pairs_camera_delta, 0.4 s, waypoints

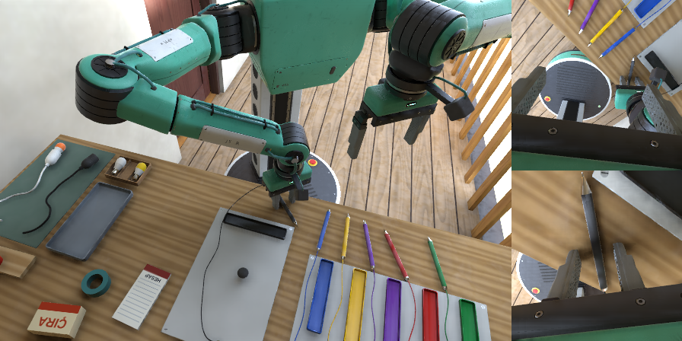R 74 80 862, -1 66 75, -91 31 -28, 38. L 232 -49 603, 0 66 75, -95 23 -20, 110. Camera 1514, 0 -66 -75

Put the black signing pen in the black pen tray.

R: position x=+0 y=+1 z=+1 rotation rx=+0.1 ry=-0.3 rz=+0.3 grip=-38 | L: position x=+0 y=+0 z=+0 rotation rx=-0.1 ry=+0.0 rz=+0.0
